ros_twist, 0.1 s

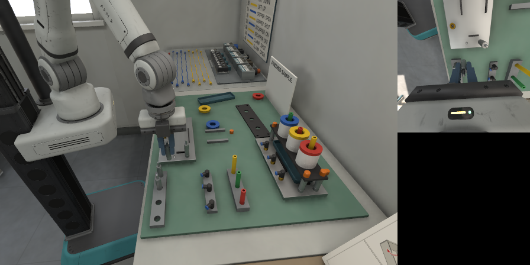R 317 -361 915, 0 0 -100, 97 -23 0, 13. Base. Camera 260 -814 1302, 25 76 -59, 94 -33 -3

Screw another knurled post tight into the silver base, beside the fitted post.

twist: {linear: {x: 0.053, y: 0.102, z: -0.046}, angular: {x: 0.00, y: 0.01, z: 1.84}}
gripper: {position: 0.009}
cmd_vel: {linear: {x: 0.000, y: 0.000}, angular: {z: 0.00}}
